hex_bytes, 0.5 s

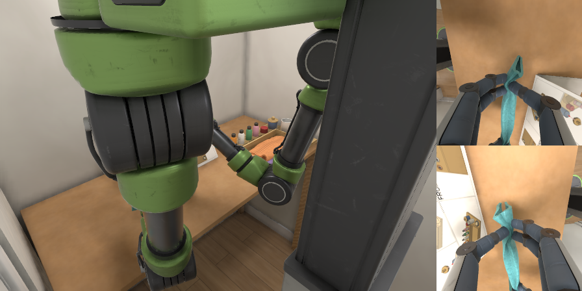R -139 538 813, 0 100 0, 68 0 -74, 2, tips 0 -9 141, 12 11 145, -12 10 145. L -268 539 690, 1 100 -1, -69 1 72, 0, tips 0 7 141, 12 -10 145, -12 -9 145. Base. Camera 677, -1 50 87, 100 2 0

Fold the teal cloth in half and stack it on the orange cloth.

8027FD7FB800800800FFF8008008008008008008008008007FF8087F1800800800FFF800800800800800800800800800800800800
